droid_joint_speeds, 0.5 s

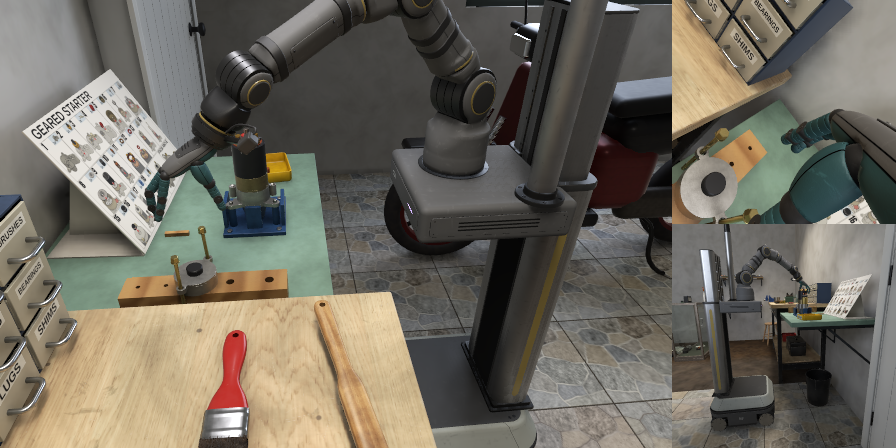R joints -28 34 2 82 -25 32 37, 570 260 1007, 0 0 -100, 99 17 0, 81, tips 12 -10 103, 20 87 105, 5 88 105. Torso joints 578. Base. Camera 406 919 1379, -8 -84 -53, -100 10 0

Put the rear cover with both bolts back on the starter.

[0.01, 0.10, 0.05, -0.10, 0.01, 0.00, -0.08, 0.00, 0.000, 0.000, 0.000, 0.000, 0.000, 0.000, 0.000, 0.000, 0.000, 0.000, 0.000, 0.000, 0.000]
